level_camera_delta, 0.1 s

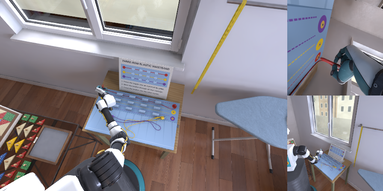R -343 1056 660, 4 37 93, -100 5 3, 0, tips 18 36 106, 19 55 108, 6 45 63, -10 43 56, -22 42 51. Base. Camera 1118, -1 88 48, 100 1 0

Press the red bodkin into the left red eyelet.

R502505499500500500501t503519488i504482486m500500500r500500500l500500500 B500500500
